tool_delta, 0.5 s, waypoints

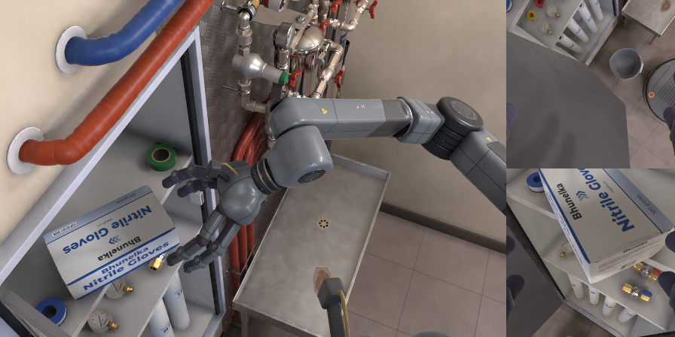R -130 811 500, -82 57 -12, -15 0 99, 142, tips 22 -81 176, 22 80 176, -22 81 176, -22 -80 176. L 44 596 170, -27 90 34, 96 22 18, 151, tips 22 88 176, 22 -88 176, -22 -88 176, -22 88 176. Camera 890, 0 79 61, 100 0 0

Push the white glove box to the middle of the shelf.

R473404525466499523500t500500500i500500500m500499500r500500500 L499500500500500500500
